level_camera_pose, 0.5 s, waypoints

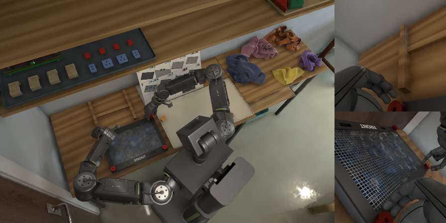R -44 1306 660, 1 100 2, -78 2 -63, 35, tips 13 16 105, 20 63 105, 5 63 105, -9 33 55, -18 34 49. L -327 1306 529, 0 100 0, 82 0 -58, 36, tips 12 -15 105, 20 -63 106, 6 -63 105, -8 -34 55, -18 -32 50. Base. Camera 1362, 4 88 47, 100 -4 0
R489827415501600502422502437035t500500500i500500500m500500500r500500500l500500500 L418826382500600500582500442036t500500500i500500500m500500500r500500500l500500500 B500500500

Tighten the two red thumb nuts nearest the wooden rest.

R489826415500600500491500400035l501499500 L418827382500600499600500509036i500499500r500500499
